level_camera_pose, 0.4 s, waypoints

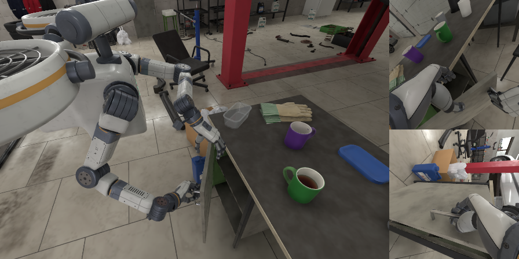R -31 738 370, 71 71 5, -8 0 100, 0, tips 16 44 122, 21 57 126, 4 45 121, -11 41 117, -26 55 108. L 28 547 459, -4 99 -13, -94 0 34, 70, tips 15 -4 124, 21 -89 126, 4 -90 125, -12 -90 122, -27 -88 110. Camera 922, -3 67 74, 100 5 0
R492685343571571505492500600000t500500500i500500500m500500500r500500500l500500500 L507637365496599487406500534070t500500500i500500500m500500500r500500500l500500500

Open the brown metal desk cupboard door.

R492684343570571506491501600000t502516493i499488496m500498499r499502502l499501500 L507640365496599487406500534059t500495500i500510500m500510500r500510500l499502500
